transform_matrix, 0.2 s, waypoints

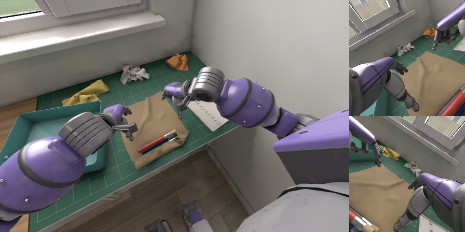R 458 -145 76, 6 11 -99, 96 26 8, 70, tips 15 -12 123, 15 101 125, 6 44 78, -10 40 66. L 442 28 76, 6 -15 -99, -99 12 -8, 90, tips 15 6 125, 24 -99 126, 6 -100 125, -10 -40 66. Base. Head -23 56. Camera 152 -28 498, 51 -22 -83, -40 -92 0
right matrix: -0.267 0.962 0.057 0.458 0.960 0.260 0.107 -0.145 0.088 0.083 -0.993 0.076; gripper: 0.070; thumb: 0.015 -0.012 0.123; index: 0.015 0.101 0.125; middle: 0.006 0.044 0.078; ring: -0.010 0.040 0.066
left matrix: -0.130 -0.989 0.064 0.442 -0.981 0.119 -0.150 0.028 0.141 -0.083 -0.987 0.076; gripper: 0.090; thumb: 0.015 0.006 0.125; index: 0.024 -0.099 0.126; middle: 0.006 -0.100 0.125; ring: -0.010 -0.040 0.066
base: 0.000 0.000 0.000
head: -0.409 0.983

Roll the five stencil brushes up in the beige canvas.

right matrix: -0.267 0.962 0.057 0.458 0.960 0.260 0.107 -0.145 0.088 0.083 -0.993 0.077; thumb: 0.015 -0.012 0.122; index: 0.015 0.105 0.123; middle: 0.006 0.043 0.075
left thumb: 0.015 0.005 0.125; index: 0.024 -0.098 0.126; middle: 0.006 -0.099 0.125; ring: -0.010 -0.040 0.065
